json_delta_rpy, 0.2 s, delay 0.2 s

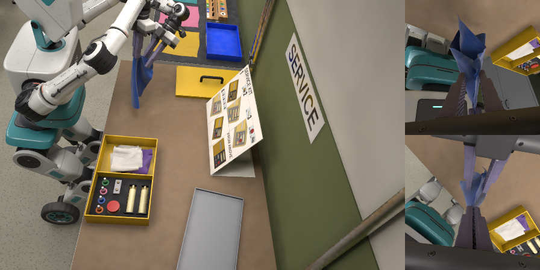R 381 39 301, -10 -10 -99, 67 -74 0, 2. L 414 64 241, -54 -48 -69, 67 -74 0, 26. Base. Camera 494 -1046 1131, 13 63 -77, 99 -4 13

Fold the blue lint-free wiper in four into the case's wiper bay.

{"right": {"grip": 0.00}, "left": {"grip": 0.13}}
